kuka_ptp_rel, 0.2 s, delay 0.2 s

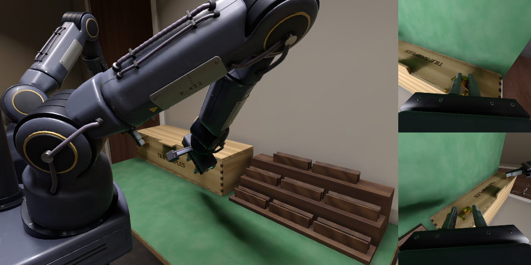R joints 39 48 38 126 -24 -2 13, 430 -72 121, 34 66 -66, 0 71 71, 35. L joints 4 40 -37 105 -119 -41 102, 471 331 99, 34 -36 -87, -1 92 -39, 15. Torso joints 572. Base. Camera -38 -610 412, 66 71 -25, 73 -68 -3

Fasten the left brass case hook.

L: PTP_REL {A1 -5.14, A2 -0.43, A3 -1.91, A4 2.44, A5 -0.68, A6 6.77, A7 1.29}
L: GRIP(10.6)
